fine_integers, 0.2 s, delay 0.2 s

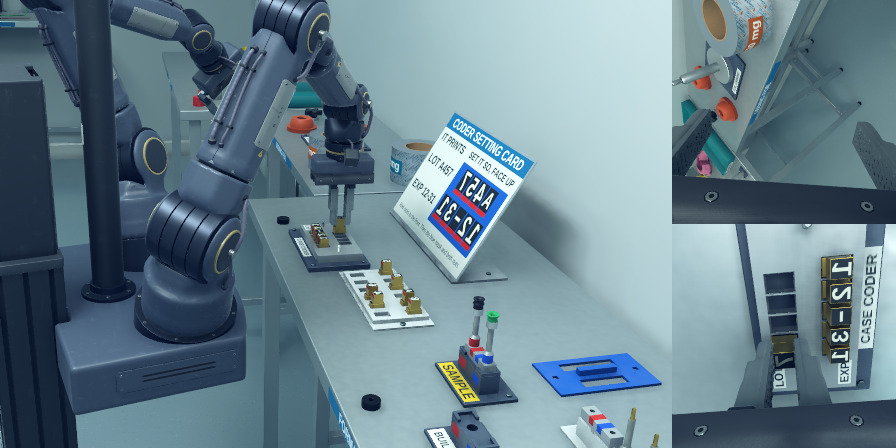R 410 15 57, 0 0 -100, -98 21 0, 15. L 349 409 208, 58 41 -71, -74 -11 -66, 110. Base. Camera -262 -1289 602, 42 83 -36, 90 -44 4
40963,1473,5658,19781,-24402,-13,1512,34853,40880,20803,-18903,14396,-2914,11000,0,0,0

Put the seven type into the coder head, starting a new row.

40870,1523,4944,19783,-24404,-6,812,34849,40875,20807,-18893,14390,-2911,11000,1,0,0
